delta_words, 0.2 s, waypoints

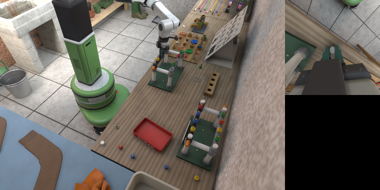R 147 817 1136, -1 100 0, -33 0 94, 18. Base. Camera 837, 1 74 68, 100 -1 0

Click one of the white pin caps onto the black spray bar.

R left 1 up 27 close 18 B500500500
